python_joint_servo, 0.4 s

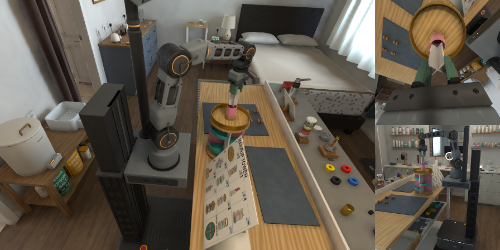R joints -36 4 95 0 80 80, 383 235 426, 0 0 -100, -69 -72 -1, 31. Torso joints 579. Base. Camera 196 -631 900, -4 77 -64, 100 7 3
arm.servo_j([-0.629, 0.077, 1.656, 0.000, 1.403, 1.397])
arm.gripper.move(0.031)
torso.move(0.579)
base.move(0.000, 0.000, 0.000)

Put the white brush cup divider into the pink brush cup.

arm.servo_j([-0.631, 0.078, 1.685, 0.000, 1.373, 1.408])
arm.gripper.move(0.025)
